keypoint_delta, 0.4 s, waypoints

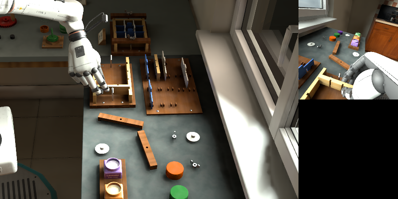R -116 1074 1306, 38 92 1, 5 -1 -100, 6, tips 21 52 176, 34 79 178, 9 80 177, -15 61 80, -31 59 72. Base. Camera 1131, 4 65 76, 100 -5 0

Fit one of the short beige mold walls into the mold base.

R500513500501499494500499506t503524491i497487495m499488495r500500500l501500500 B500500500
